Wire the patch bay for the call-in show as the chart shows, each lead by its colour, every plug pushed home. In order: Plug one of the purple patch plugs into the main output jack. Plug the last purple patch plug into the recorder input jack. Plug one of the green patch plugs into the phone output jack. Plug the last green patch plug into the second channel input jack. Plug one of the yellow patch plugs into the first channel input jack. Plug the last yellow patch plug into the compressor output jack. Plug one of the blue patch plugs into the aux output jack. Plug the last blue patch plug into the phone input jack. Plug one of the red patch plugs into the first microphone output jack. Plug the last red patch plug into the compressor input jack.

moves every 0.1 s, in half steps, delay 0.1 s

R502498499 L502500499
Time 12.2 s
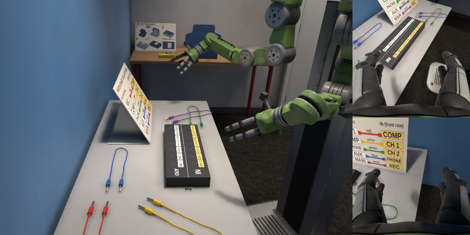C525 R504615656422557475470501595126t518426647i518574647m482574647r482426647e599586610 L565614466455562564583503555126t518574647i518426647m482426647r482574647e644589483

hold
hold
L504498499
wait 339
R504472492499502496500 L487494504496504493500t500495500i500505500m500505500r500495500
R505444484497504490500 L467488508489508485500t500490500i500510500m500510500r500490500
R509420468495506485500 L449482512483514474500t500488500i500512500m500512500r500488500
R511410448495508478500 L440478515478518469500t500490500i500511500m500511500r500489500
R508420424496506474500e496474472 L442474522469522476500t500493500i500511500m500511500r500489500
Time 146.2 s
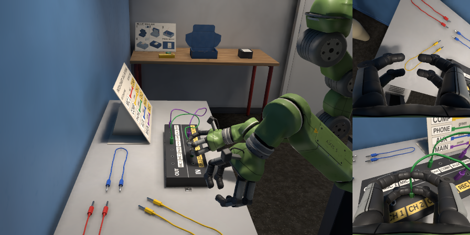C525 R518647492413543527529500596000t518493631i518506631m482508630r482492630e648617486 L530617386450587502460475588023t518520630i518480630m482480631r482520631e626605384

R503506501
hold
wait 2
Rt500509493i500486490m500486491r500514491
Rt500502497i500495495m500494496r500506496
Rt500494499i500505499m500504499r500496499
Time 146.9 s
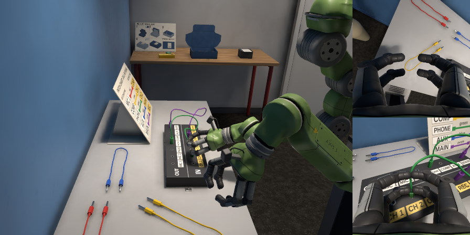C525 R518647492414543526529499596000t518493631i518506631m482508630r482491630e648616486 L530617386450587502460475588023t518520630i518480630m482480631r482520631e626605384

Rt500492500i500509500m500507500r500493500
Rt500491501i500510501m500508501r500493501
Rt500495501i500508501r500494501
Rt500499500i500506500m500502500r500496501
R502498499i500503500r500499500
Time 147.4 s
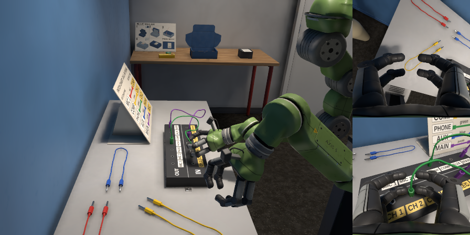C525 R519648492414544526529499596016t518484631i518516631m482516630r482485630e649616486 L530617386450587502460475588023t518520630i518480630m482480631r482520631e626605384

R508494498i500499500m500499500r500501500
R519486494i500497500
R529476491
R534470489
R529476493
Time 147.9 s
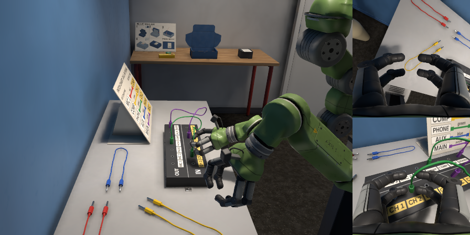C525 R523644491414544526529499596016t518485630i518516631m482515631r482484630e652615488 L530617386450587502460475588023t518520630i518480630m482480631r482520631e626605384

hold
R502496499
hold
hold
hold
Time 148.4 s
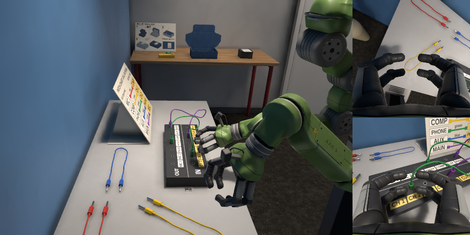C525 R525642490414544526529499596015t518485630i518516631m482515631r482485630e655613490 L530617386450587502460475588023t518520630i518480630m482480631r482520631e626605384

hold
R503502501
hold
hold
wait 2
R495476491
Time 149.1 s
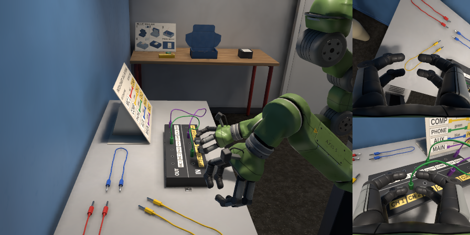C525 R526642491414544526529499596015t518485630i518516631m482515631r482485630e655613490 L530617386450587502460475588023t518520630i518480630m482480631r482520631e626605384

R490450482
R482432468508496493500
R477426459518490484500
R473434452528482475500
R472448450534474468500
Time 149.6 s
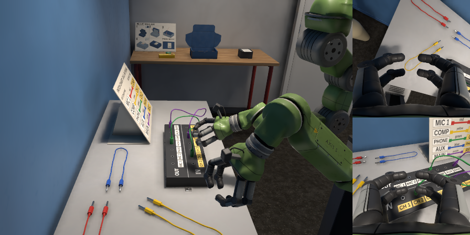C525 R522630485416547526525492596015t518485630i518516631m482515631r482485630e647613491 L530617386450587502460475588023t518520630i518480630m482480631r482520631e626605384

R472460450535470466500
R474470449535470466500
R474478449536468468500
R476484451534466468500
R477488453532464467500
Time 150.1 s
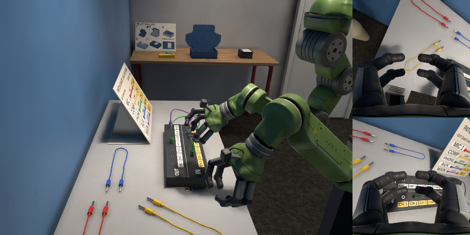C525 R515620471425562523493457590015t518485630i518516631m482515631r482485630e626612485 L530617386450587502460475588023t518520630i518480630m482480631r482520631e626605384

R479492452530462468500
R479496452528462468500
R481500453526460469500
R482500455526458469500
R484502457525458471500
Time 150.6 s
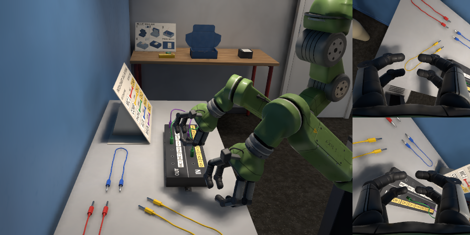C525 R509619458438576519450443566015t518485630i518516631m482515631r482485630e609607477 L530617386450587502460475588023t518520630i518480630m482480631r482520631e626605384

R484506457523456472500
R485508459520456471500
R485510459518454471500
R488514460516452472500
R488518462515452474500
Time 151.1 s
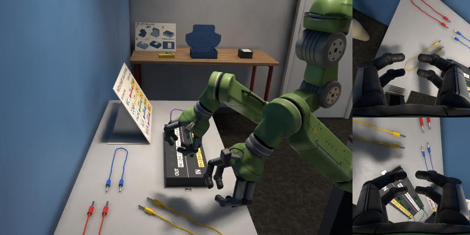C525 R505621448452586515419450531015t518485630i518516631m482515631r482485630e595601470 L530617386450587502460475588023t518520630i518480630m482480631r482520631e626605384

R489520464513452475500
R492524467513450475500 L503498501
R492528469511450476500
R491532471507448475500
R492536475505448475500
